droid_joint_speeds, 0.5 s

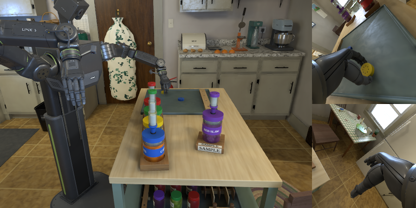R joints 156 54 -141 118 86 -81 89, 478 -307 1185, 0 0 -100, 79 -62 0, 81, tips 13 -10 103, 18 89 104, 3 90 105, -11 90 102, -24 88 86. L joints 103 118 -124 86 126 -57 -84, 250 583 877, 0 0 -100, -81 59 0, 38, tips 12 -14 104, 20 -65 105, 5 -65 105, -8 -34 56, -18 -33 50. Torso joints 749. Base. Camera 1059 -750 1447, -51 77 -39, 84 54 -2

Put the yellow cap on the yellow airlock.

[0.00, 0.00, 0.00, 0.00, 0.00, 0.00, 0.00, 0.00, 0.000, 0.000, 0.000, 0.000, 0.000, 0.000, 0.000, 0.000, 0.000, 0.000, 0.000, 0.000, 0.000, 0.000, 0.000, 0.00, 0.00, 0.00, 0.00, 0.00, 0.00, 0.00, 0.75, 0.002, -0.027, -0.005, -0.002, 0.011, -0.002, 0.000, 0.011, -0.004, 0.000, 0.000, -0.006, 0.001, 0.000, -0.003, 0.000, 0.000, 0.000, 0.000]
